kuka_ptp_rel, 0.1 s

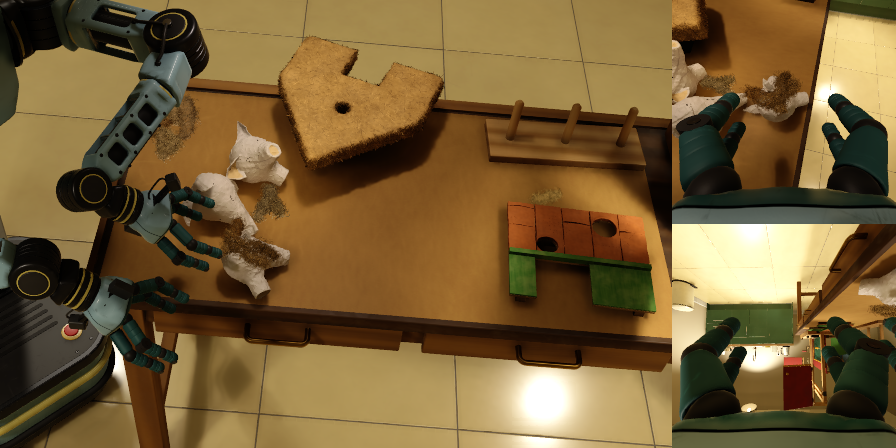R joints 105 13 -117 72 -84 21 110, 667 70 144, 57 57 -59, -71 71 0, 90, tips 19 -53 132, 19 53 131, -19 53 131, -19 -53 131. L joints 102 30 -107 102 -125 111 36, 542 231 136, 42 69 -59, 86 -52 0, 92, tips 19 54 131, 19 -54 131, -19 -54 131, -19 54 131. Torso joints 563. Camera 1375 -338 1342, -45 47 -76, 67 74 7

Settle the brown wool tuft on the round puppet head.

R: PTP_REL {A1 0.04, A2 0.01, A3 0.04, A4 0.01, A5 0.05, A6 0.06, A7 -0.04}
R: GRIP(90.1)
L: PTP_REL {A1 0.64, A2 -0.91, A3 -1.26, A4 -0.05, A5 1.06, A6 -0.63, A7 1.19}
L: GRIP(92.3)
